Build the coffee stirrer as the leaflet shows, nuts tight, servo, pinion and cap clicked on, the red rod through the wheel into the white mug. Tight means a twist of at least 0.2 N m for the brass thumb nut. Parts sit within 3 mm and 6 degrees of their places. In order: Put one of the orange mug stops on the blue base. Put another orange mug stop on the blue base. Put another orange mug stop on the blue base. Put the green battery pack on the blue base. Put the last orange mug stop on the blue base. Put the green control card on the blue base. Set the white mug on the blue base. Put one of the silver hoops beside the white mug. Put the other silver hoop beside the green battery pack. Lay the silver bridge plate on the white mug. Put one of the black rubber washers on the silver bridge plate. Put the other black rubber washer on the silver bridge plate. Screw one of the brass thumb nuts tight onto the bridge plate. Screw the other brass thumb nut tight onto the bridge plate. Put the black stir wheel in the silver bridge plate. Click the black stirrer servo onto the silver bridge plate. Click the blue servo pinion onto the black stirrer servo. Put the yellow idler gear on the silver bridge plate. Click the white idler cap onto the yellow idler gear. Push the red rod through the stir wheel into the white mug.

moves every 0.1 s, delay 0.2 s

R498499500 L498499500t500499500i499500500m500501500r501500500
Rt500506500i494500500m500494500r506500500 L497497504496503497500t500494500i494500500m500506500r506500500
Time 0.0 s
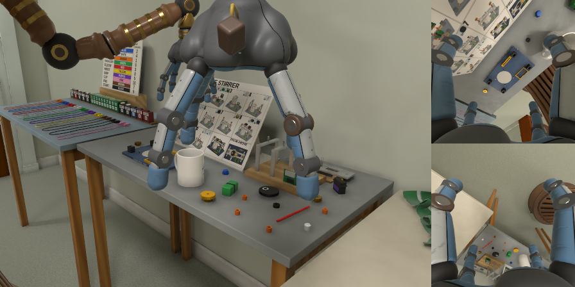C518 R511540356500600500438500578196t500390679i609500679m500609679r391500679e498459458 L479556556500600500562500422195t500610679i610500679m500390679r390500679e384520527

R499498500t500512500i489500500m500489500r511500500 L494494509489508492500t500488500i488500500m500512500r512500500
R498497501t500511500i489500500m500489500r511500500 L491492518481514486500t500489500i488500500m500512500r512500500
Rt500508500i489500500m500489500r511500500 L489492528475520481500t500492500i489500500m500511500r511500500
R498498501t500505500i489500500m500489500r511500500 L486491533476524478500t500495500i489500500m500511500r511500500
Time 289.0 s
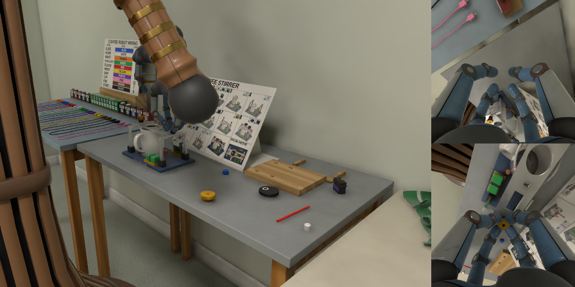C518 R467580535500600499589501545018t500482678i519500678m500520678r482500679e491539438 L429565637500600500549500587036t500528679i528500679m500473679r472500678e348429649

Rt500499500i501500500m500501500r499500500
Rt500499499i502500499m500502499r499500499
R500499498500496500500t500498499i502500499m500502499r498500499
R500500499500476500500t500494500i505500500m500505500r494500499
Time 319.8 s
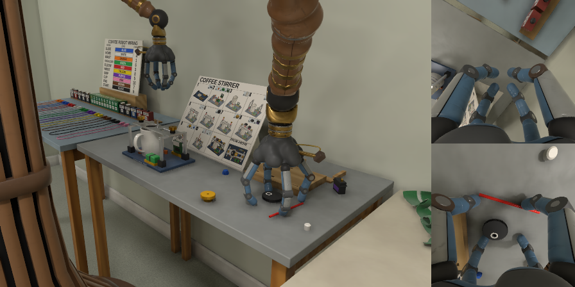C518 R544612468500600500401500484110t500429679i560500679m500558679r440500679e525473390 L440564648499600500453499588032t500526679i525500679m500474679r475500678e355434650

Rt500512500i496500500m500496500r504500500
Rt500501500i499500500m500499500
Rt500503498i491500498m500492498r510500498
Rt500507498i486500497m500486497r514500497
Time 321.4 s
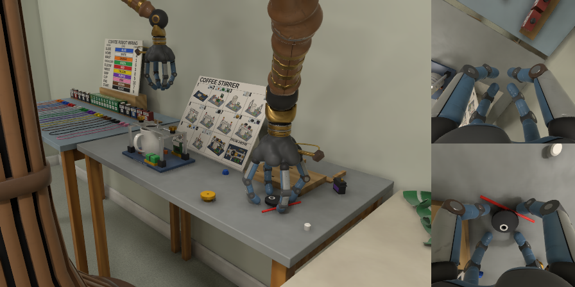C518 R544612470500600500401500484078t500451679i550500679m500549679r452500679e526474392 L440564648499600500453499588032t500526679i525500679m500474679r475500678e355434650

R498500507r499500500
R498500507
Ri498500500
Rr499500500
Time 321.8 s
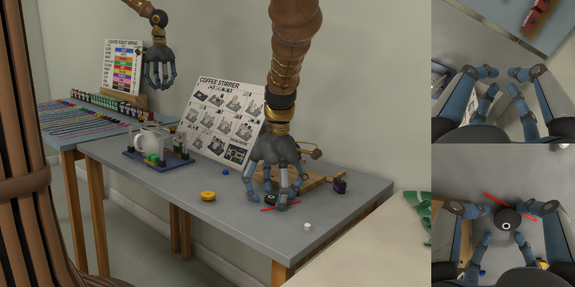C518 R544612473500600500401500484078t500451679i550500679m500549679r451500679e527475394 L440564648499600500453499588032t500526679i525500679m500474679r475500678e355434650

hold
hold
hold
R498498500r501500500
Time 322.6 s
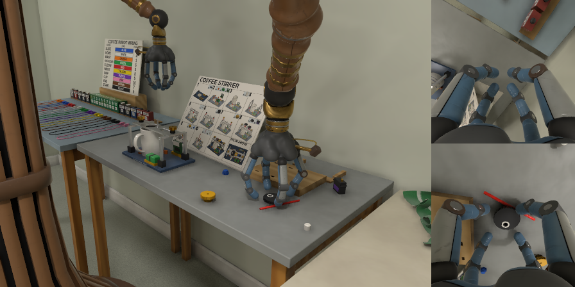C518 R543609474500600500401500485078t500451679i548500679m500549679r451500679e527474394 L440564648499600500453499588032t500526679i525500679m500474679r475500678e355434650

R500494492500509500500
R500500495500506500500
R500502498
hold
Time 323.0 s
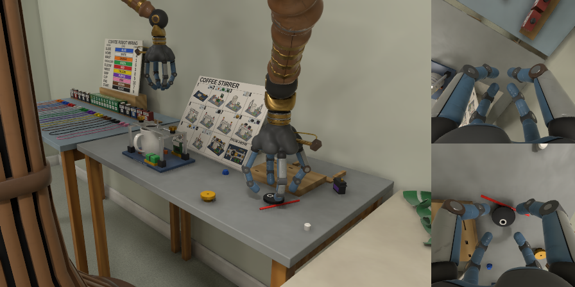C518 R544605471500600500400500496078t500451679i549500679m500549679r452500679e526472390 L440564648499600500453499588032t500526679i525500679m500474679r475500678e355434650

hold
hold
R498501499500503500500t500503500i497500500m500497500r502500500
R498503499500506500500t500505500i495500500m500495500r505500500
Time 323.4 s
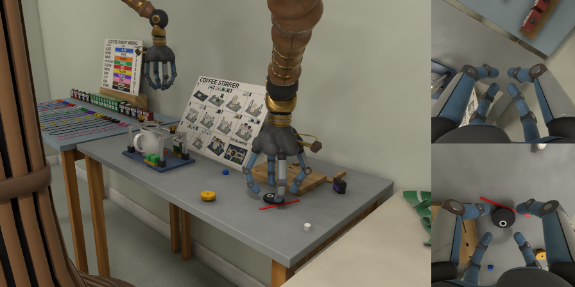C518 R544606471500600500400500497078t500451679i549500679m500549679r452500679e525472389 L440564648499600500453499588032t500526679i525500679m500474679r475500678e355434650

R498506500500505499500t500505500i495500500m500495500
R499509500500503499500t500505500i495500500m500495500r505500500
R499510500t500505500i495500500m500495500r505500500
R499510500t500505500i495500500m500495500r505500500
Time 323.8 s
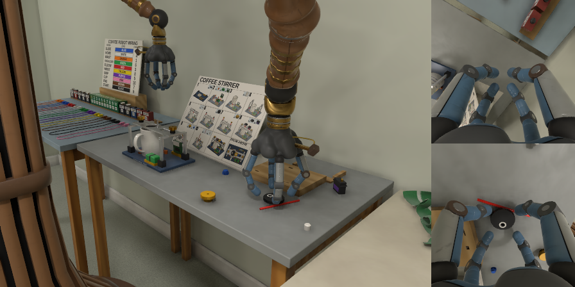C518 R544608471500600500400500504069t500456679i544500679m500544679r456500679e524475389 L440564648499600500453499588032t500526679i525500679m500474679r475500678e355434650

Rt500505500i495500500m500495500r505500500
Rt500505500i495500500m500495500r505500500
R499499499t500505500i495500500m500495500r505500500
Rt500505500i495500500m500495500r505500500
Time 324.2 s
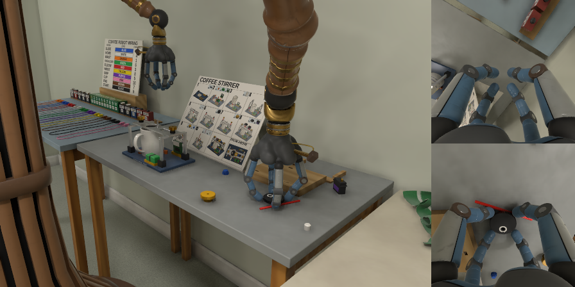C518 R544611471500600500400500504056t500463679i538500679m500538679r462500679e524477390 L440564648499600500453499588032t500526679i525500679m500474679r475500678e355434650

Rt500501499i498500499m500498499r501500499
Rt500505498i493500497m500493497r506500497
Rt500509496i488500495m500487495r512500495
Rt500511495i485500494m500484493r515500494
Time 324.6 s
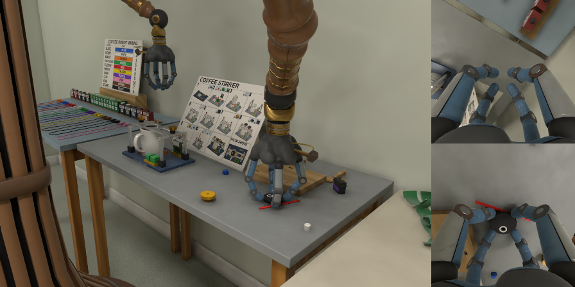C518 R544611471500600500400500504052t500465679i536500679m500536679r464500679e524477390 L440564648499600500453499588032t500526679i525500679m500474679r475500678e355434650

hold
hold
R498487500
R496475502
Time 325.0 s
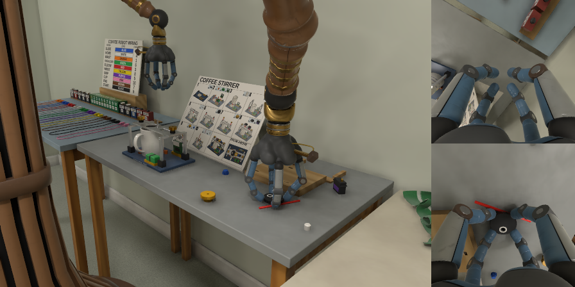C518 R544611471500600500400500504050t500466678i534500678m500535679r465500678e524477390 L440564648499600500453499588032t500526679i525500679m500474679r475500678e355434650

R486471512
R474473523
R467477530
R464482532
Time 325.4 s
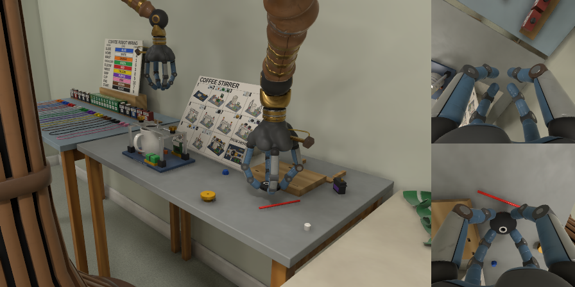C518 R540602474501600500400501504050t500466678i534500678m500535679r465500678e524473388 L440564647499600500453499588032t500526679i525500679m500474679r475500678e355434650

R462484533
R463484533
R463484532500499501500
R463484532e509516527
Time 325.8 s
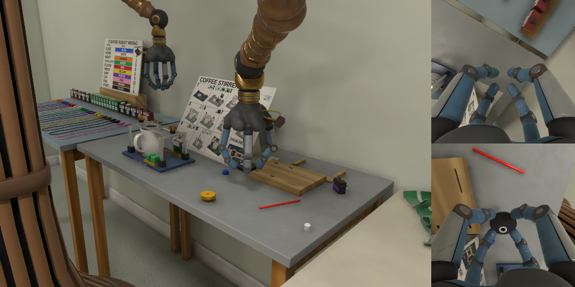C518 R524593488501600500400501504050t500466678i534500678m500535679r465500678e527475394 L440564648499600500453499588032t500526679i525500679m500474679r475500678e355434650

R463484532e508518530
R462484532e509518534
R463484532500499500500e509517537
R463484533e508518540
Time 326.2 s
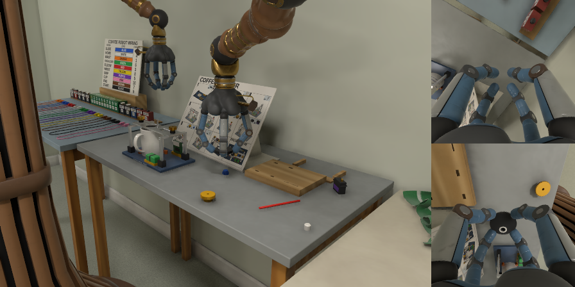C518 R508586503500600500400500504050t500466678i534500678m500535679r465500678e531481405 L440564648499600500453499588032t500526679i525500679m500474679r475500678e355433650

R462484532e506519543
R463484532e504519545
R463484532e502518547
R463484532e500518549
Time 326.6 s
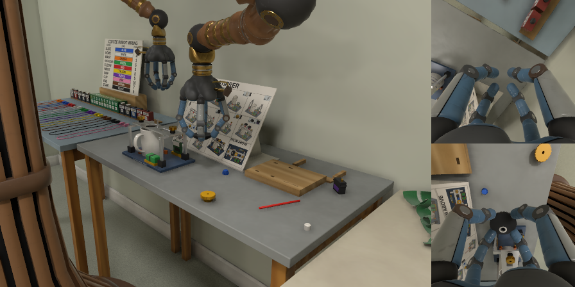C518 R491579517500600500400500503050t500466678i534500678m500535679r465500678e534489422 L440564648499600500453499588032t500526679i525500679m500474679r475500678e355434650

R463485531500499500500
R463485531
R463484532
R463484532i487499494m499485494r514502494
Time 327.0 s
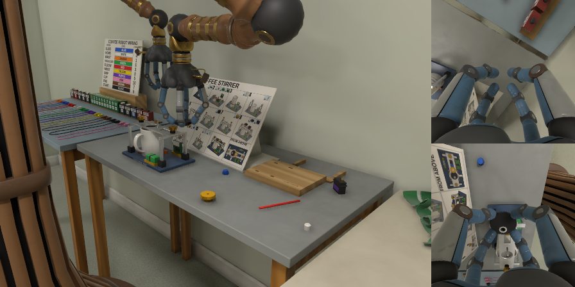C518 R475572531500600499400500502050t500466678i534500678m500535679r465500678e534497444 L440564648499600500453499588032t500526679i525500679m500474679r475500678e355434650

R464484531
R463486531
R463492532e487499555
R464500530501499500500e490491554
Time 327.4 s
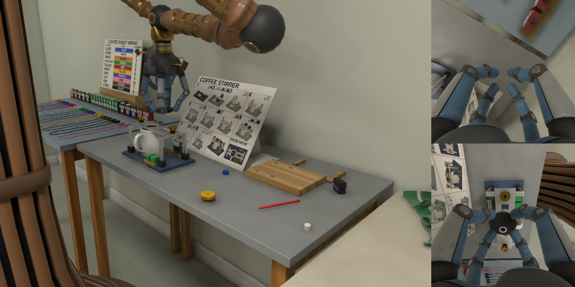C518 R458565546500600499400500502050t500466678i534500678m500535679r465500678e529503468 L440564648499600500453499588032t500526679i525500679m500474679r475500678e355433650

R475518522e489499533
R487534511e489510509
R496534502e493511496
R500526498
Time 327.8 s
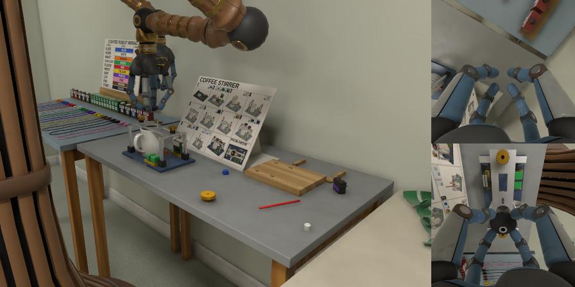C518 R445570558501600499400501501050t500466678i534500678m500535679r465500678e523503490 L439565648499600500453500588032t500526679i525500679m500474679r475500678e355433650

R502514498
hold
hold
hold
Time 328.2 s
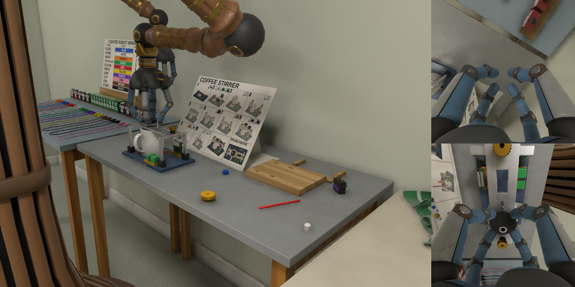C518 R444579558501600499400501501050t500466678i534500678m500535679r465500678e520507488 L440564648499600500453499588032t500526679i525500679m500474679r475500678e355433650

R500500498
hold
hold
R501500497
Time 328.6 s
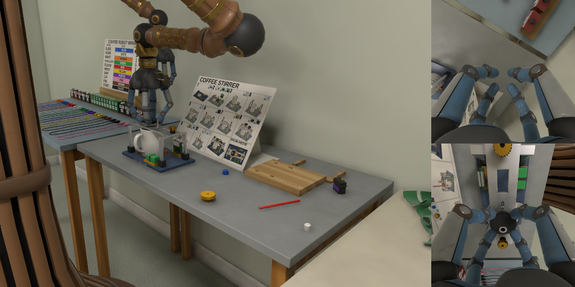C518 R444579558501600500400501501050t500466678i534500678m500535679r465500678e520507488 L439565648499600500453499588032t500526679i525500679m500474679r475500678e355433650

hold
hold
hold
R500501498
R501504499
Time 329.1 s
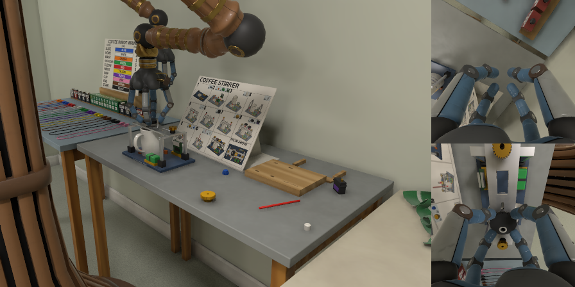C518 R445580558500600500400500501050t500466678i534500678m500535679r465500678e521507488 L439564648499600500453499588032t500526679i525500679m500474679r475500678e355433650

R501505499500500501500
R500505498r515500494
R500504498
R500502499501500500500
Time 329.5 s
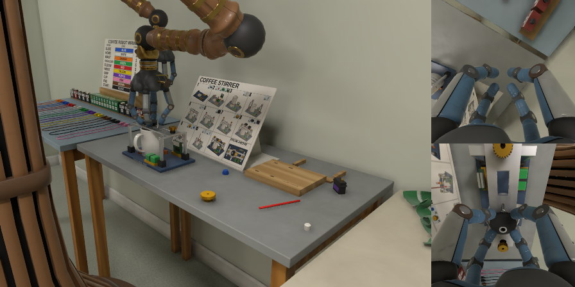C518 R445582558500600499400500501050t500466678i534500678m500535679r465500678e521507487 L439564648499600500453499588032t500526679i525500679m500474679r475500678e355433650

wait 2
Rt500507498i491500497m500489496r510501496
R500500499t500502499i497500499m500497499r503500499
Rt500499500i501500500m500501500r499500500
Rt500499500i501500500m500501500r499500500
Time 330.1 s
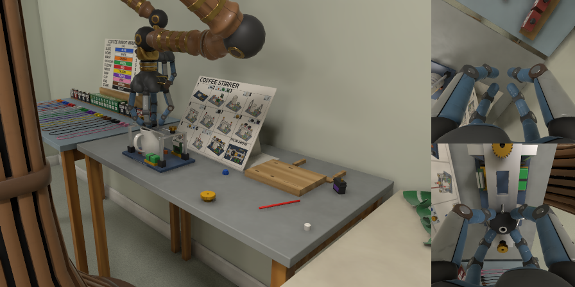C518 R445582558500600500400500501050t500466679i534500678m500535679r465500678e520507486 L439564648499600500453499588032t500526679i525500679m500474679r475500678e355433650

Rt500498500i502500500m500502500r498500500
R501498498t500497500i502500500m500502500r498500500
R501488498t500493500i507500500m500506500r494500500
R502475497t500493500i507500500m500506500
R509469491500501500500
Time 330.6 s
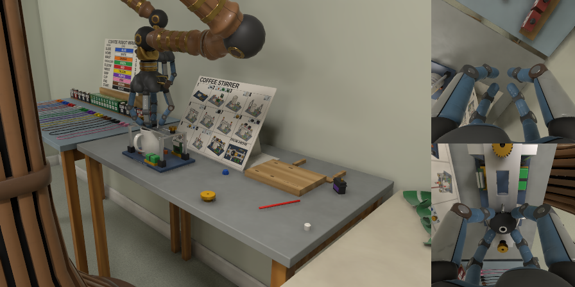C518 R445582558500600500400500501055t500463679i537500679m500538679r462500679e521507486 L439564648499600500453499588032t500526679i525500679m500474679r475500678e355433650

R520470483500503500500
R530483474500505500500r499500500
R537498467499505500500
R540506465499505500500
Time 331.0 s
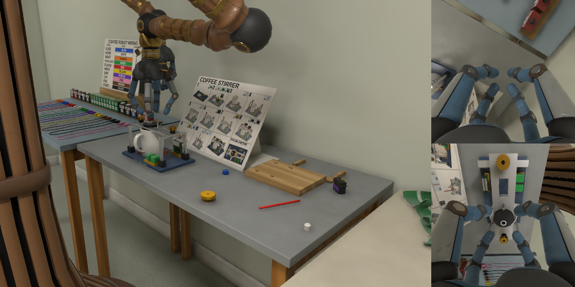C518 R449570554500600501400500504068t500457679i543500679m500544679r457500679e525503482 L439565648499600500453500588032t500526679i525500679m500474679r475500678e355433650

R541507466499506500500
R540507466499506500500
R539507466500506499500
R539508466500506499500
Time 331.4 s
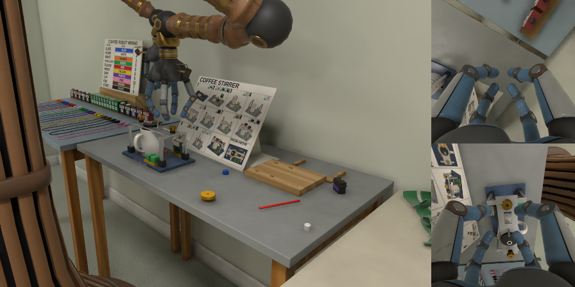C518 R467571540499600500401499512068t500456679i543500679m500544679r456500679e533499459 L440564648499600500453499588032t500526679i525500679m500474679r475500678e355433650

R539507466499506500500
R540507467499506500500
R541507468499505500500
R542507469500505500500
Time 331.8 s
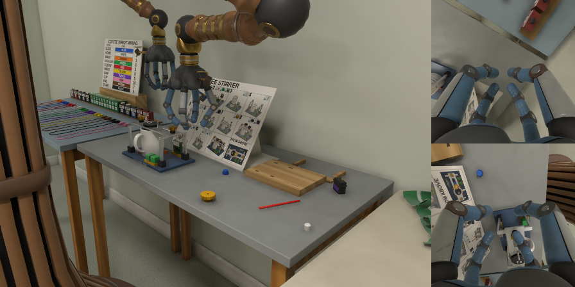C518 R485574526500600500402500521068t500456679i544500679m500544679r456500679e535492435 L439564648499600500453499588032t500526679i525500679m500474679r475500678e354433650

R543507471500506499500
R543508473500506499500
R544507476500506500500
R546507478500506500500
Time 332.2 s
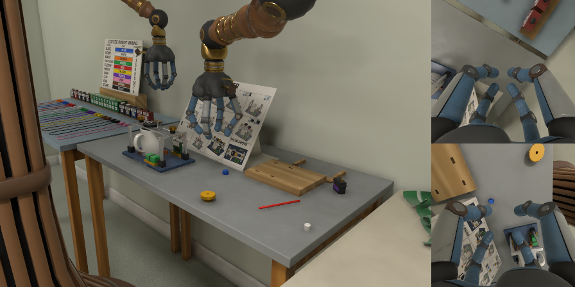C518 R504578512500600500404500530068t500456679i544500679m500544679r456500679e534485415 L440564648499600500453499588032t500526679i525500679m500474679r475500678e355433650

R548507480499506499500
R548507483499506499500
R548507485500506500500
R549507487501506500500
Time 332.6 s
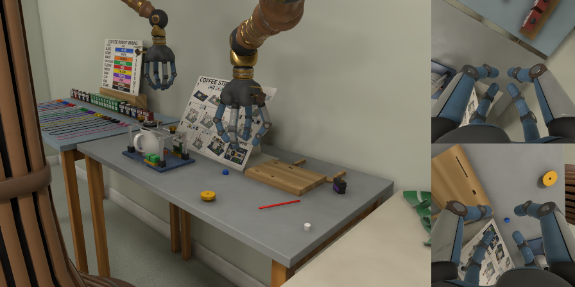C518 R525582503500600500408500538068t500456679i544500679m500544679r456500679e531479404 L440564648499600500453499588032t500526679i525500679m500474679r475500678e355433650

R549507488500506499500
R549507489500506499500
R549506489500505499500
R548506489500505499500
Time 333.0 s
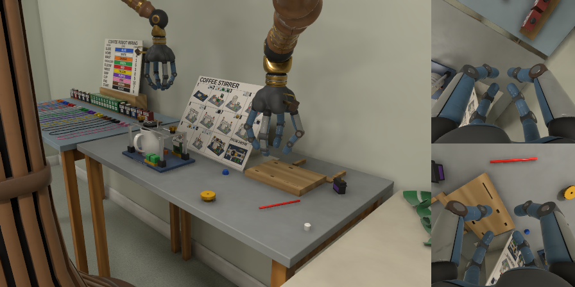C518 R547585497499600500411499547068t500456679i544500679m500544679r456500679e531477401 L440564648499600500453499588032t500526679i525500679m500474679r475500678e355433650

R549506489500506499500
R549507488500506499500
R549507488500506498500
R547508489500506498500e508503519
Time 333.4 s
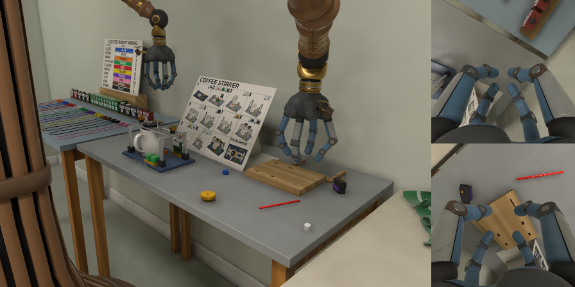C518 R570589493499600500416499554068t500456679i544500679m500544679r456500679e532478404 L440564648499600500453499588032t500526679i525500679m500474679r475500678e355433650

R543511491500505499500
R527516494
R510519497500501498500
R501512499
